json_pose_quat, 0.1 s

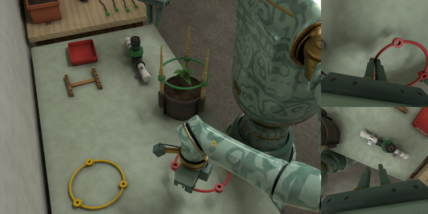R 388 -293 207, 0 0 -100, 75 -66 0, 24. L 395 315 64, -1 0 -100, -62 -79 1, 6. Base. Camera 546 719 793, -12 -69 -71, -98 18 0
{"right": {"position": [0.388, -0.293, 0.207], "rotation": [0.001, 0.910, 0.414, -0.001], "gripper": 0.024}, "left": {"position": [0.395, 0.315, 0.064], "rotation": [0.002, 0.945, -0.326, -0.003], "gripper": 0.006}, "base": [0.000, 0.000, 0.000]}

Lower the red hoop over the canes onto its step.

{"right": {"rotation": [0.001, 0.911, 0.413, 0.000]}, "left": {"position": [0.391, 0.298, 0.113], "rotation": [0.003, 0.954, -0.299, -0.006], "gripper": 0.000}}
